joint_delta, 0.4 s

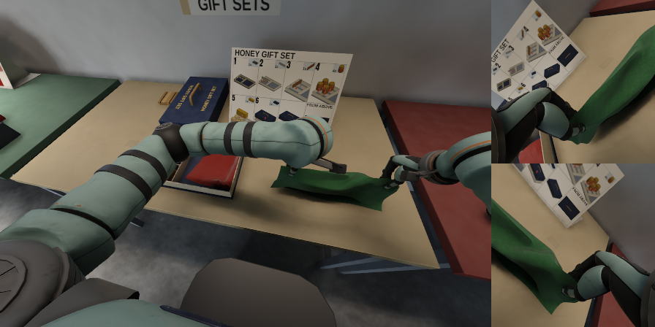R joints 32 58 -8 129 96 -123 87, 446 -282 114, -16 0 -99, 99 2 -16, 0, tips 12 30 105, 19 41 105, 5 42 105. L joints 80 23 -59 110 99 -138 143, 436 -38 116, -16 -1 -99, -99 -2 16, 0, tips 13 -28 104, 17 -40 105, 4 -39 105. Torso joints 201. Base. Camera 163 17 511, 56 16 -81, 22 -97 -4

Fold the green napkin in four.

Rt503522491i497488494m499493497 L500500500500500500499501t502479492i500513494m500505497
